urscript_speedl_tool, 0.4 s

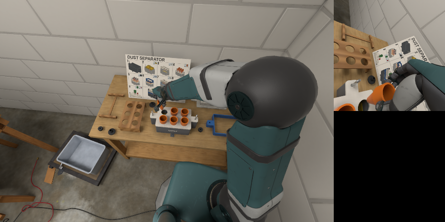R -33 614 440, 8 99 6, -56 0 83, 38, tips 15 20 124, 21 72 125, 4 74 125. Base. Head 21 58. Camera 826, 0 85 53, 100 0 0

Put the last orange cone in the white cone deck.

speedl(in_tool([0.002, -0.004, 0.169, 0.00, 0.01, 0.03]), a=5)
rq_move(193)
set_thumb([0.000, 0.000, 0.000])
set_index([0.000, 0.000, 0.000])
set_middle([0.000, 0.000, 0.000])
set_base([0.000, 0.000, 0.000])
set_head([0.00, 0.00])
